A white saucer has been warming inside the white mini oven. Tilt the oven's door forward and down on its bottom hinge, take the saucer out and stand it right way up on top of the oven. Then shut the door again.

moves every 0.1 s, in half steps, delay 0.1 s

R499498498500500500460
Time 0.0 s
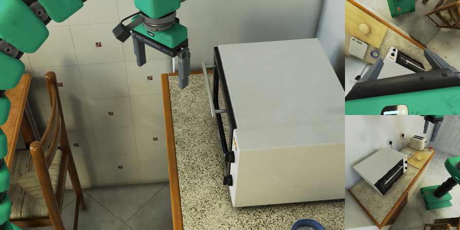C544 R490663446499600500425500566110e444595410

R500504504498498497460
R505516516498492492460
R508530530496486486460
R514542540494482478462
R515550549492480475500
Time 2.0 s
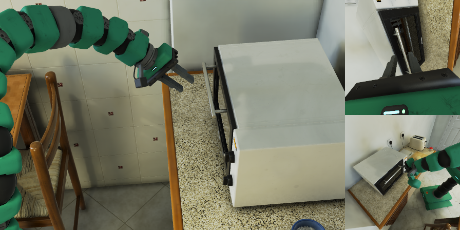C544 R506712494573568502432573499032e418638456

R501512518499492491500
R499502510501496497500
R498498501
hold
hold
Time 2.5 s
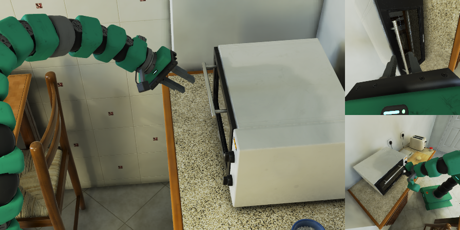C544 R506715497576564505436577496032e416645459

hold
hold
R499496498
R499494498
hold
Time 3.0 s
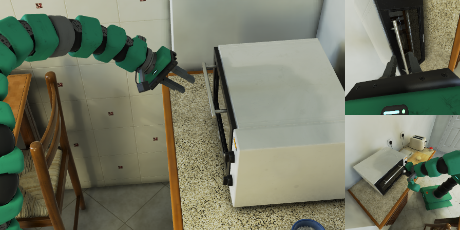C544 R506715497576564505436577496032e416645458

hold
R502500499
R514510501
R529520502
R543532502
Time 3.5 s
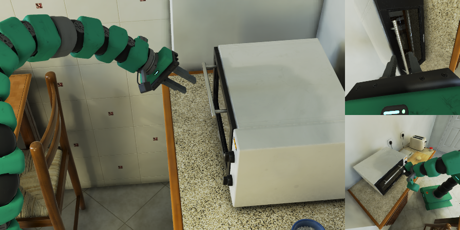C544 R508716497576564505436577496032e417645459

R550538503
R555542503
R554538501e560528507
R542530501
R530524499
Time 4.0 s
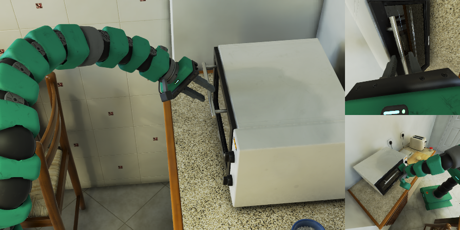C544 R523727499576564505436577495032e433654461

R515510498
hold
hold
R499496498500500500468
hold
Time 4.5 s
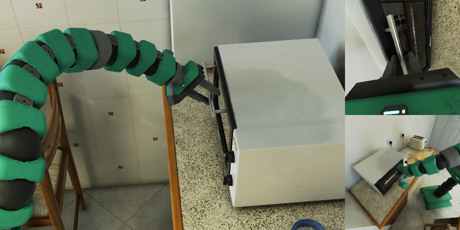C544 R525729499576564505436577496032e435655461

hold
hold
hold
hold
R484502496500500496500
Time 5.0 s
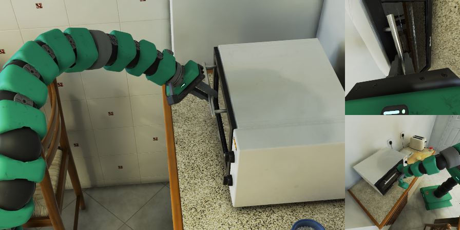C544 R525728499576564505436577496012e435655461

R463508496501500490500
R441516495502498487500
R430526495502498487500
R421538496503498485500
R420546494503496482500
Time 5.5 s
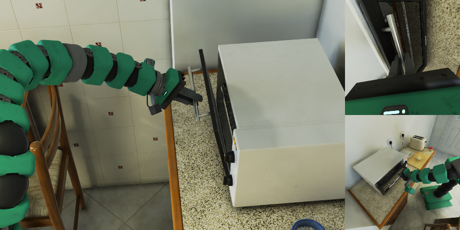C544 R512732498584554508446584496012e419663462

R420556494503494482500
R426562493503494482500
R433568493503494482500
R439574492503494482500
R449576493503494482500
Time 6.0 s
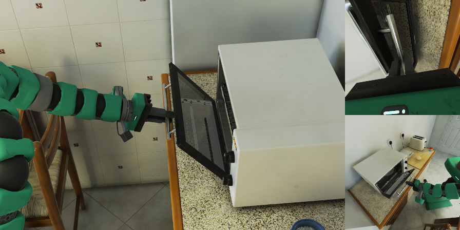C544 R492749498593533516467594498012e393685465

R455580491503492482500
R464580491503492482500e490582522
R472580491502494483500e506580529
R479578492503494485500e519584528
R486578492502494483500e529588525
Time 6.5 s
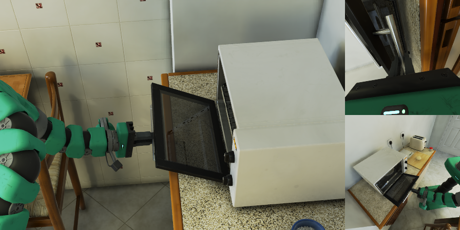C544 R483770498596515525485599499011e391707470

R490576492502494483500e537590523
R497572490503494485500e541588518
R499560491503494489500e538576510
R502544492501496495500
R501526490501498497500
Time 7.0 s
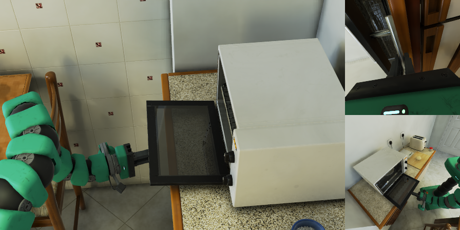C544 R482786498595501531499600500012e400726475

R499508491
hold
hold
R498500489499500503520
hold
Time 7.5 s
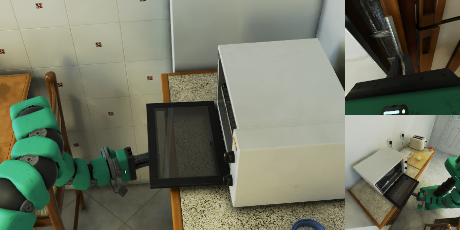C544 R482788498595500532500600500012e403730474

hold
R497498499
R489498497
R471498489
R450496483
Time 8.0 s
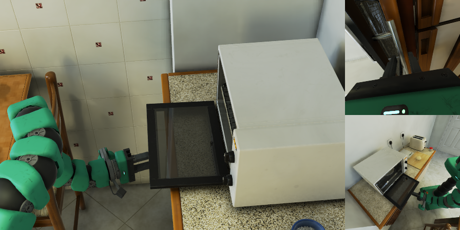C544 R480788497595501532499600500032e401730474

R438496478
R439480480
R455452487500504504500
R475424494498506508500e427426494
R491408496497506511500e437404495
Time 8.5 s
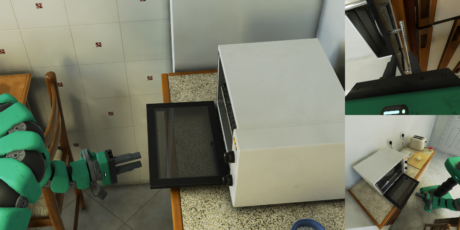C544 R467779492595504531496600499032e379722469

R502400499496508514500e455396491
R513396499496508516500e475386489
R531400501496508516488e501386490
R552410497496510514500
R572430500498508513500
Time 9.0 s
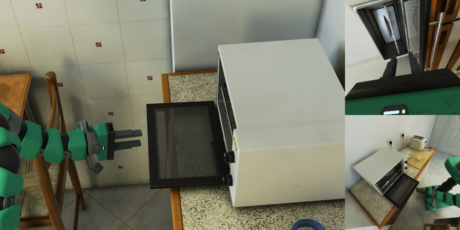C544 R474754492595518525483598496021e376694466

R588450499497506511500
R598466498497504506500
R606484498499502505500
R608494499500500504500
R607500500500500504500e618484512
